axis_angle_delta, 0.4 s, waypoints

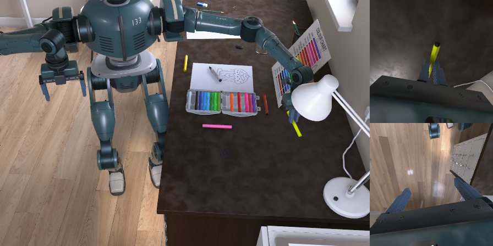R 400 -221 1064, -1 -1 -100, 0 100 -1, 110. L 461 625 840, 8 1 -100, -3 100 0, 11. Base. Camera 1496 -50 1937, -70 16 -70, 21 98 1

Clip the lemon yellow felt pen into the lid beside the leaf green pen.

left position: 0.6 -0.8 0.6; rotation: -0.02 0.14 -0.99 9.3; gripper: 0.7
base: 0.0 0.0 0.0
